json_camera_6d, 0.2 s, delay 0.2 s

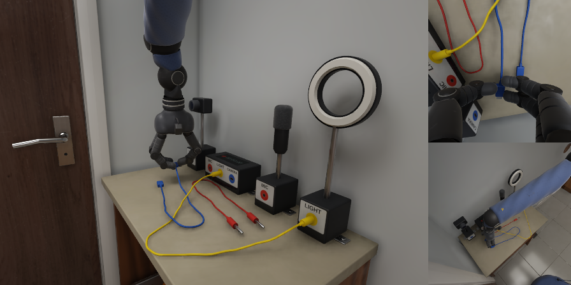R -115 70 759, -2 93 38, -97 7 -22, 8, tips 0 -16 158, 15 12 160, -15 18 160. Base. Camera 304, 2 -97 -23
{"arm": {"position": [-0.115, 0.070, 0.759], "rotation": [0.227, 0.372, -0.900, -0.974, 0.067, -0.218], "gripper": 0.008, "thumb": [0.000, -0.016, 0.158], "index": [0.015, 0.012, 0.160], "middle": [-0.015, 0.018, 0.160]}, "base": [0.000, 0.000, 0.000]}

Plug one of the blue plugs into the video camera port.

{"arm": {"position": [-0.125, 0.059, 0.776], "rotation": [-0.041, 0.493, -0.869, -0.998, 0.021, 0.060], "gripper": 0.000, "thumb": [0.000, -0.006, 0.153], "index": [0.015, 0.003, 0.155], "middle": [-0.015, 0.010, 0.156]}, "base": [0.000, 0.000, 0.000]}
